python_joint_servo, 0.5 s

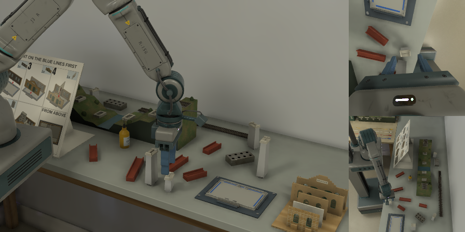R joints 73 39 -1 110 1 32 12, 197 -459 83, -1 1 -100, -100 -7 1, 58. Torso joints 583. Camera -1038 -855 788, 88 27 -40, 30 -95 2
arm.servo_j([1.266, 0.673, -0.016, 1.923, 0.012, 0.552, 0.210])
arm.gripper.move(0.058)
torso.move(0.583)

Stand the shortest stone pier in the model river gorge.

arm.servo_j([1.262, 0.701, -0.017, 1.916, 0.013, 0.532, 0.212])
